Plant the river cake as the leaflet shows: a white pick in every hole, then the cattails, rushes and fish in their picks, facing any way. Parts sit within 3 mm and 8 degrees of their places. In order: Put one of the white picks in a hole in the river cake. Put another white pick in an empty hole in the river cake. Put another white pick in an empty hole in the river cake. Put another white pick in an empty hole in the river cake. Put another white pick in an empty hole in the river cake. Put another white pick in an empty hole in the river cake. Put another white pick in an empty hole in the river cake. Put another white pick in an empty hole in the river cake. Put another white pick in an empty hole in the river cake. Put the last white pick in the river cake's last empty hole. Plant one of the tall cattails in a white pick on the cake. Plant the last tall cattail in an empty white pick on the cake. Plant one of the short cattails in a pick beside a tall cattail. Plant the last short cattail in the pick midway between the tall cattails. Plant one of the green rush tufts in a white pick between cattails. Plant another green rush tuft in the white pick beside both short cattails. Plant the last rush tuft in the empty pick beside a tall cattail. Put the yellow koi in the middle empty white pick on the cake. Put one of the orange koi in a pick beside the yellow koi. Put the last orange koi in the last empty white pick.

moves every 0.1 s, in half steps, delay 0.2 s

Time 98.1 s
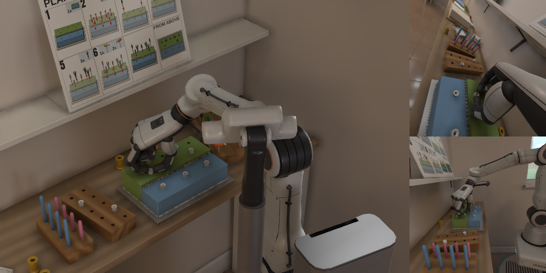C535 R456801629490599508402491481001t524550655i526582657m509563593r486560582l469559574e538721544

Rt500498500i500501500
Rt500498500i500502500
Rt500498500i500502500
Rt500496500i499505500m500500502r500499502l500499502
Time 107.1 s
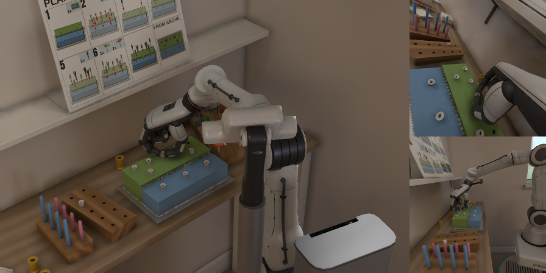C535 R464802648495600501402495520000t524551654i526581656m510564589r486560580l469560572e536722551

Rt501500500i500499500
Rt500499500i500501500
Rt500498500i499502500
Rt500498500i500502500
Rt500497500i500503500
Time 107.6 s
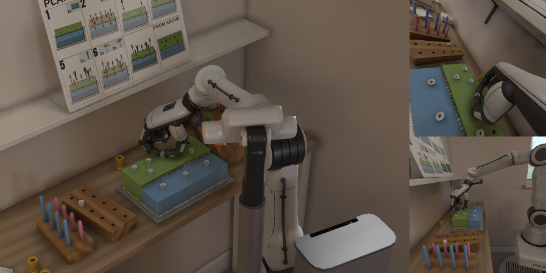C535 R464802648495600501402495520002t525549654i526581657m510564589r486560580l469560572e536722551

Rt500496500i499505500m500499506r500500504l501497503
Rt500498500m499499508r500498505l500498504
Rm499500508r500496506l501497508
Ri500501500m500500508r500498508l500499505
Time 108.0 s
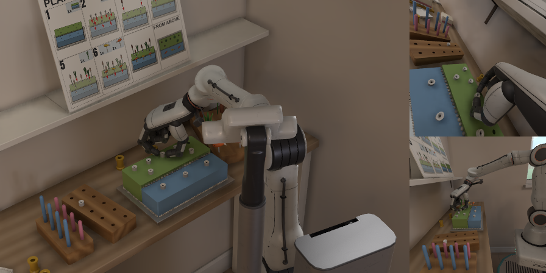C535 R464802648495600501402495520007t524546654i525585657m510564591r486560580l469559573e536722551

Rm500500503
R502496499m500500503r500501505l501500502
Rm500500503r500500503l501500502
R503496500m500500503r500500503l501500502
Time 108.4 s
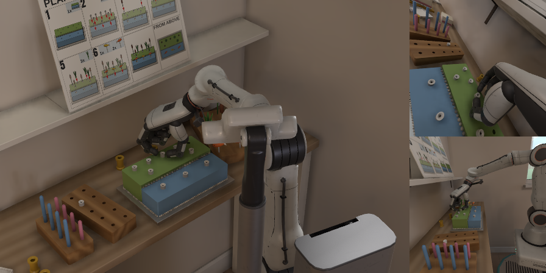C535 R464802648495600501402495520009t524545654i525588657m509563601r486557590l469556580e536722551

R500490500m500500503l500500503
R499480498m500499502
R488474489
R473472475l501499501
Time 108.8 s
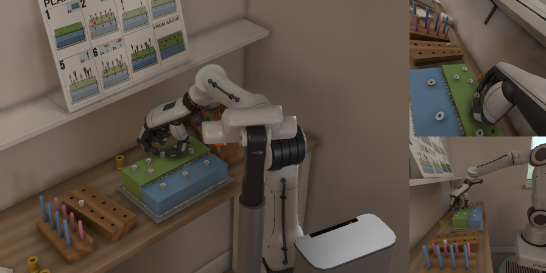C535 R464801648495600501402495520009t524545654i525588657m509563604r486557593l470556583e536722550

R453476461
R436480450
R425488441
R424498439500500500500
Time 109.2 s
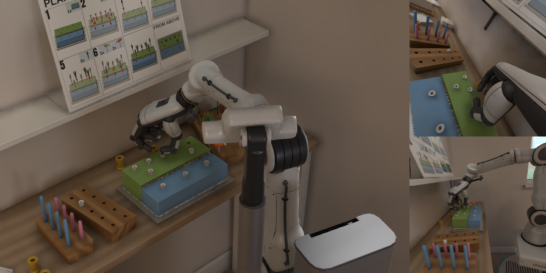C535 R458795643495600501402495520009t524545654i525588657m509562605r486557594l470555585e537721548

R421506439
R422512440
R423516442
R422522440
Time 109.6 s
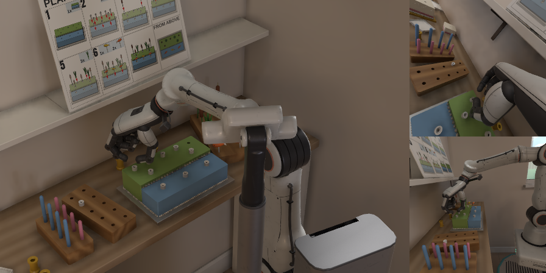C535 R441795630496600501402496520009t524545654i525588657m509562605r486557594l470555585e537721545

R425526443500500500500
R427528447
R434526451
R442526458
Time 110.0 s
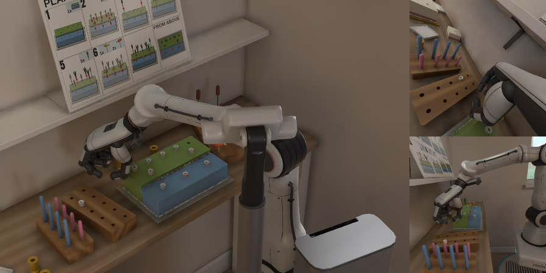C535 R424800618497600501402497520009t524545654i525588657m509562605r486557594l470555585e534721546

R458520470
R472518480
R485510489
R496504495
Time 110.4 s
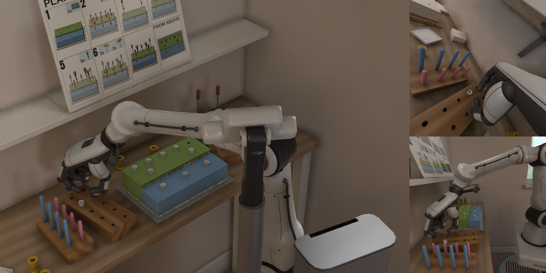C535 R412805609497600501402497520009t524545654i525588657m509562605r486557594l470555585e530722548

hold
hold
hold
hold
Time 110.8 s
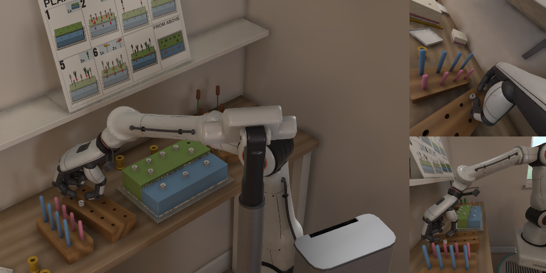C535 R409807607497600501402496520009t524545654i525588657m509562605r486557594l470555585e529722548

R502510493
R501520489501500502500
R502522490
R503514497
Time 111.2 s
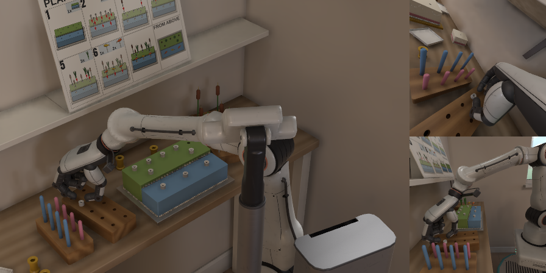C535 R409808606496600501402496520009t524545654i525588657m509562605r486557594l470555585e529722548

R503504500
hold
R503500500
hold
Rt500502500i500497500
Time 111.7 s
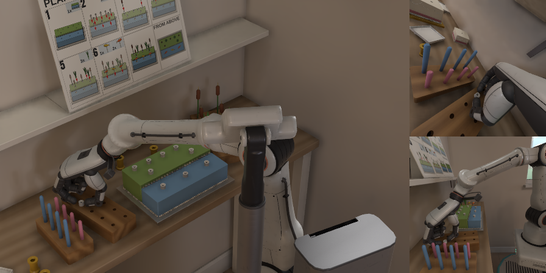C535 R409811605496600501402495520008t524545654i525588656m509562605r486557594l470555585e529722548

Rt500505500i500495500
hold
Ri501495500
Rt500497500i501495500
R503502500
Rt500500499i500500499
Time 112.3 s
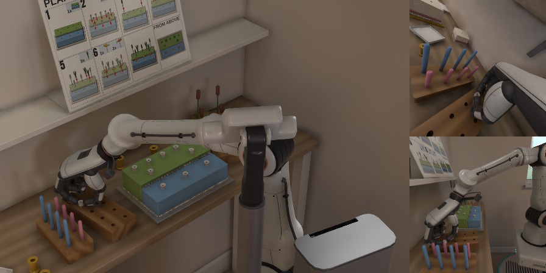C535 R409811606496600501402495520002t524550654i525584656m509562605r486557594l470555585e529722548

Rt501505499i500499499m500500497r500500497l500501497
Rt501508498i501496498m500499495r500500496l501500496
Ri501494497r500500496l501501496
Ri501493497m500500495r500500496l501501496
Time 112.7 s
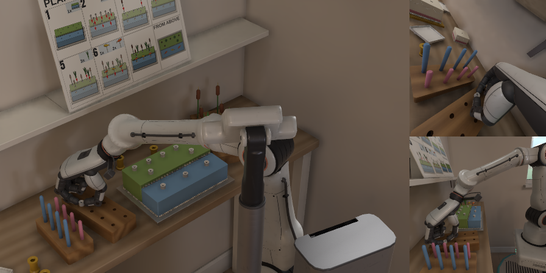C535 R409811606496600501402496520002t524548654i526581656m509562604r486557593l470555584e529722548

R503496500t500505498m500500495r500500496l501501496
R502486499i501494498r499500496
R502472499m500500496r499501496l500501497
R502452499t501506498m500500496r500501496l500500497
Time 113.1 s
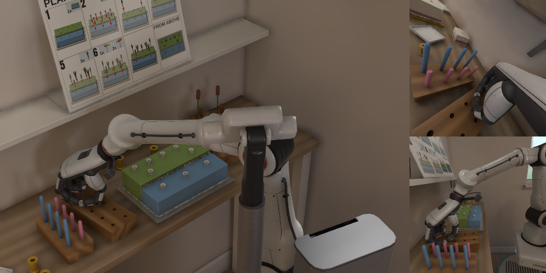C535 R409811606496600501402496520000t525550654i526580655m509561597r486557588l471557578e529722548

R506440500m500500496r500501496l500501497
R527446503m500501497r500501497l500501497
R552458508
R575464517m500502498r499502498l500501498
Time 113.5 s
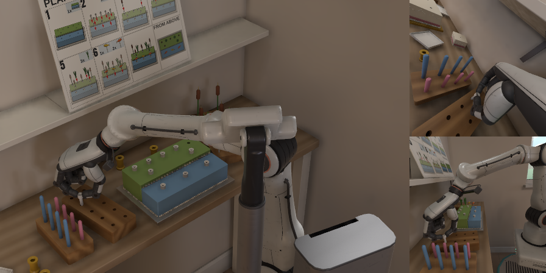C535 R410803605496600501402495520000t524550654i526580656m509561592r486558583l470557575e531722546

R590462528
R597464535
R599466544m500501499r500502499
R598472550
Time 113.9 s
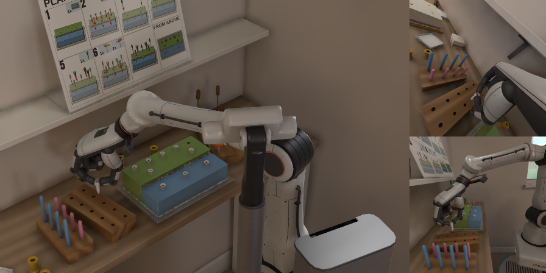C535 R424794609495600502402495520000t524550654i526580656m509563590r486560580l469559572e540721541

R595476555497500497500
R592480561
R590484565
R587490570
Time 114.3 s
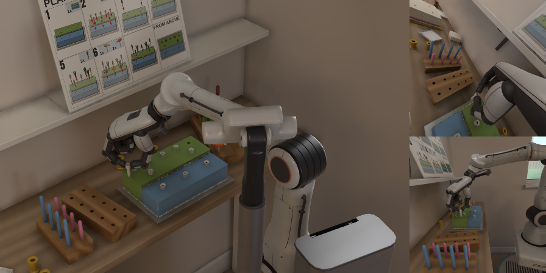C535 R445788620494600501402494520001t524550654i526580656m509564589r486561579l469559572e544721535

R584492576
R581498581
R575504586
R567510590
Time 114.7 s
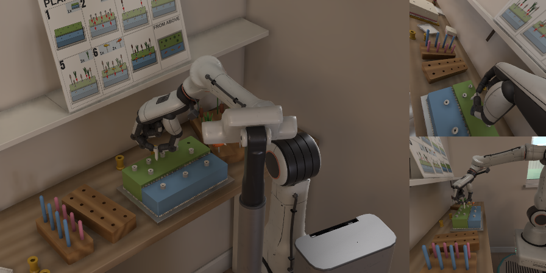C535 R463785634495600501402494520001t524550654i526580656m509564589r486561579l469559572e541721538

R560516591
R545520580
R532520565
R519516547
